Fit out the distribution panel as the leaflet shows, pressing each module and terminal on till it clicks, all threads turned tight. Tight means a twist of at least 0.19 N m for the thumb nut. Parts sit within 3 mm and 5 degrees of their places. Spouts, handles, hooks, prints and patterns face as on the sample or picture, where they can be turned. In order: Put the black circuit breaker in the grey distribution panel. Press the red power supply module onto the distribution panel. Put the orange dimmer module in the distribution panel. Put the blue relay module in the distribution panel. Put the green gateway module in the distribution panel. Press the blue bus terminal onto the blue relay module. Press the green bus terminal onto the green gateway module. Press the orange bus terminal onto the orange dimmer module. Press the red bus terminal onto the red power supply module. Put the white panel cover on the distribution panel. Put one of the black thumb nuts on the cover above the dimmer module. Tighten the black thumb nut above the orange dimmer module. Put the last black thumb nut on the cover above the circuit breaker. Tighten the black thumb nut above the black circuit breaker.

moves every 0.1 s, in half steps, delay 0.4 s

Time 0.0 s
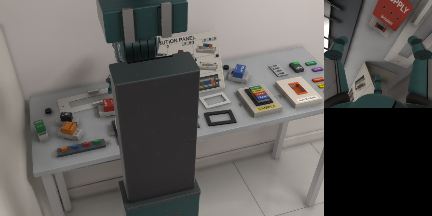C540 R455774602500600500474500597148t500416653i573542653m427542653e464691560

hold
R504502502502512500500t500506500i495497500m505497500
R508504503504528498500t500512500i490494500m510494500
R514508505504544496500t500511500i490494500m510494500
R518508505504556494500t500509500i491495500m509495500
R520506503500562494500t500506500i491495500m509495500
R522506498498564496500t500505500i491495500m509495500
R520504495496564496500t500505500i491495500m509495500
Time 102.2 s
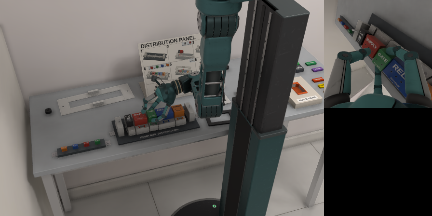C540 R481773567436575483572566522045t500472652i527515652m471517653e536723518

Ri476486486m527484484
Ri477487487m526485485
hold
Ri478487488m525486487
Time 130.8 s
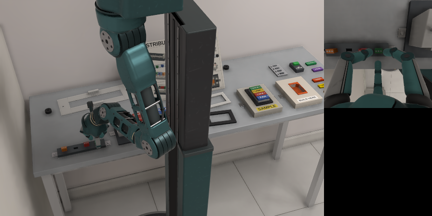C540 R428779535492596528596515478030t500477652i520512652m480512653e492716466

R500516500
R500506500
hold
hold
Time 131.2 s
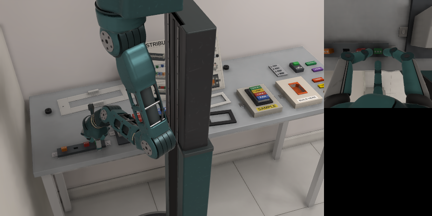C540 R429784535492596528596514478030t500477652i520512652m480512653e492716466

Rt500505500i496498500m505497500
hold
Rt500505500m505497500
Rt500501500i499500500m501499500
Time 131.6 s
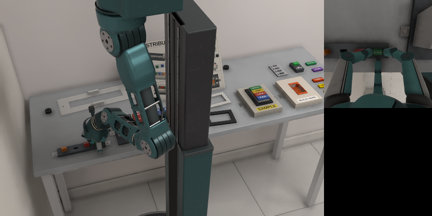C540 R429785535492596528596515478030t500477652i520512652m480512653e491716466

Rt500504498i495497498m504498498
Rt500505497m505497497
Rt500506497i494496497m505497497
Rt500505498
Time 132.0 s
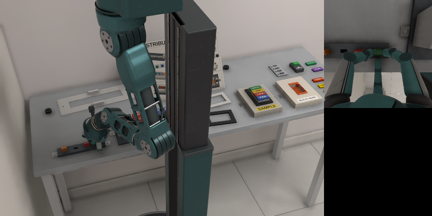C540 R428785535492596528596515478023t500480653i518511653m484509653e491716466

hold
hold
R500488500
R500476500
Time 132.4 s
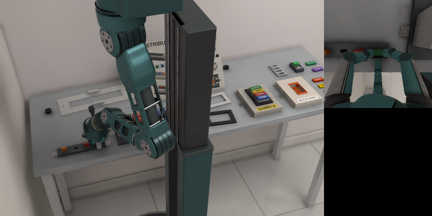C540 R428785535492596528596515478019t500481652i517510652m488507650e491716466

R500462500
R500450500t500504499i496498499m499500501
R500432502
R502426502502500500500
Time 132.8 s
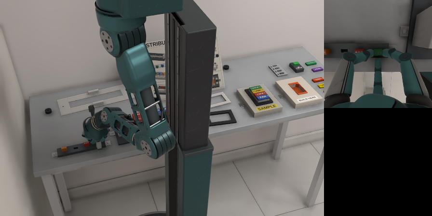C540 R429783535492596528596514478018t500481652i517510652m489506650e492716466

R517442513508500503500i495497498
R532472522514500505500
R534492526516500505500
R528500520516500503500
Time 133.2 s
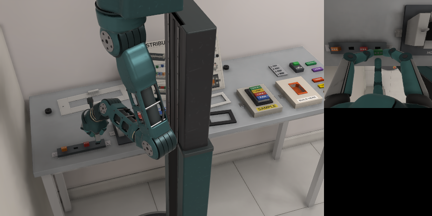C540 R429770535492595529596515478019t500481652i518510653m488507651e493715464

R515500511
R506500504
hold
hold
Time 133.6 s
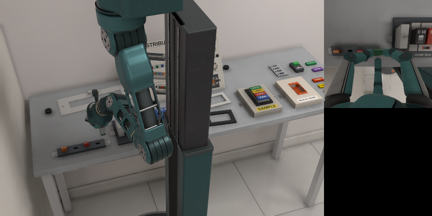C540 R435766540489592538596520480019t500481653i518510653m488507651e489713456

B499500500
B492500500
B480500500
R502500502500500502500 B465500500
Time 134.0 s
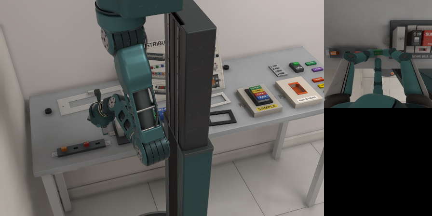C540 R435766540489591540596520480019t500481653i518510653m488507651e488712455

B452500500
B442500500
B437500499
B435500499
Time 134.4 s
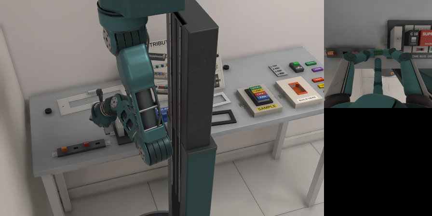C540 R441767542489591540596520480019t500481653i518510653m488507651e495712457

B438500499
B445500500
B455500500
B468500500
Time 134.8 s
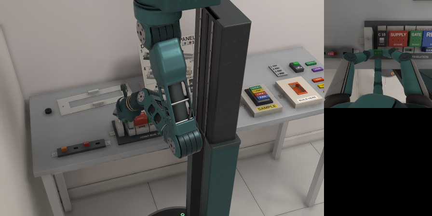C540 R466766550488591540596521480019t500481653i518510653m488507651e518712464

B483500500
hold
hold
Rt500503499i494498497
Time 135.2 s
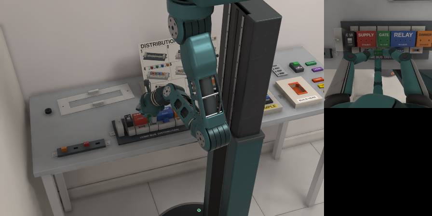C540 R485766555488591540596521480019t500481653i518510653m488507651e537712469

hold
hold
hold
hold
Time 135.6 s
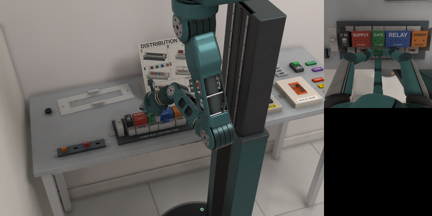C540 R485767555489591540596521480019t500481653i518510652m488507651e538712470

hold
R496504498
R498518498
R502534500
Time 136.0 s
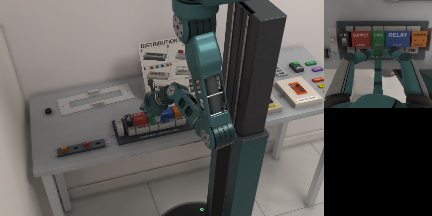C540 R486766556488591540596521480019t500480653i517510652m488507651e538712470

R502540500
R500536500
R498522498i495498499
R498510498
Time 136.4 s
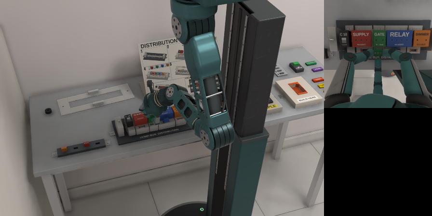C540 R486770555489591540596521480019t500480653i517510652m488507651e538712470

hold
hold
R502504500
R504508500
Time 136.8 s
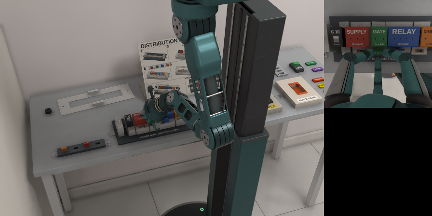C540 R485775555489591540596521480019t500480653i518510653m488507651e538713471

hold
R500502500
hold
hold
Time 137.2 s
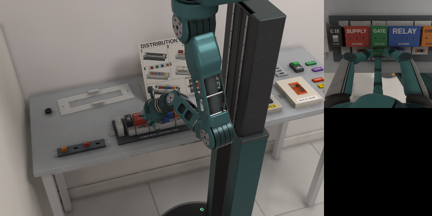C540 R486776555489591540596521480019t500480653i518510653m488507651e538713471

R500502502
R500506502
hold
R500506500
R500506500
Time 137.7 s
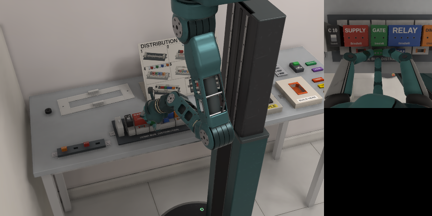C540 R486776555489591540596521480019t500480653i518510653m488507651e538713471

R500508500
hold
R498502500
hold
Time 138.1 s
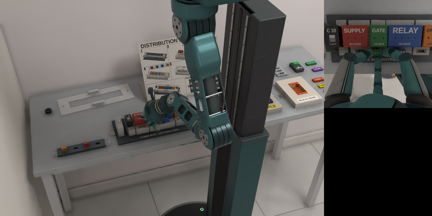C540 R486777555488591540596521480019t500481653i518510653m488507651e537713471

hold
Rt500503499i496498498
Rt500501500i499499500
Rt500499500i501500500
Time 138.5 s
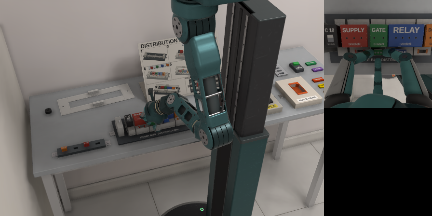C540 R486778555489591540596521480019t500481653i518510653m488507651e537713471

Rt500499500i501501500m499501500
Rt500498500i501501500m498501500
Rt500497500i502501500m497502500
Ri503502499m496502500
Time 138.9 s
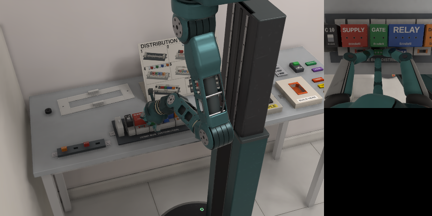C540 R486778555489591540596521480020t500480653i519511653m488507651e537713471

hold
Ri500500499m496503501
Rm496502501
Rt500500499m496502501
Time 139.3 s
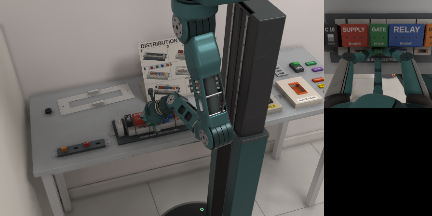C540 R486778555488591540596521480026t500477653i521512653m486508651e537713471

R500494500m497502501
R500488502498500498500
R498482504488500497500
R495478510475500492500t500502500i498499500m501499500
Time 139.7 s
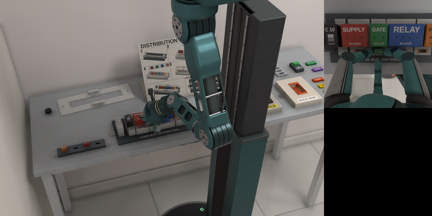C540 R486778555489591540596521480029t500477653i521512652m482511651e537713471

R493478517461500487500t500504500i496498500m503498500
R496482520453500485500t500504500
R499488514465500489500t500504500i496498500m503498500
R500494506486500495500t500504500i496498500m504498500
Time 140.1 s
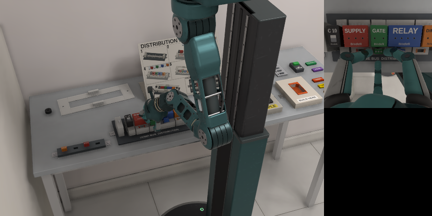C540 R485775556491594532596517479030t500477652i521512652m480512652e535715474

Rt500504500
R498500500t500504500i496498500m504498500
Rt500504500i496498500m504498500
Rt500504500i496498500m504498500
